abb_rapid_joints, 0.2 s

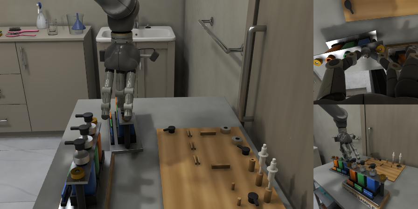R joints -77 37 -49 111 19 57 78, 461 297 143, 1 -4 -100, 12 -99 4, 25, tips 0 -25 176, 30 113 166, 0 23 177, -30 113 166. Torso joints 832. Camera 748 -539 537, -20 89 -42, 98 22 0
MoveAbsJ [-77.1,37.0,-49.3,110.9,18.5,57.4,77.8], vmax, fine, tool0;
g_MoveTo 25.2;
Set_thumb [0.0,-25.3,175.6];
Set_index [30.3,113.3,165.9];
Set_middle [0.0,23.3,177.3];
Set_ring [-30.3,113.1,165.9];
Set_torso [832.0];

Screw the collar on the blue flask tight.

MoveAbsJ [-75.4,34.7,-46.7,111.3,15.6,56.0,69.4], vmax, fine, tool0;
g_MoveTo 26.7;
Set_thumb [0.0,-26.3,175.6];
Set_index [30.3,111.6,167.2];
Set_middle [0.0,24.3,177.4];
Set_ring [-30.3,111.6,167.2];
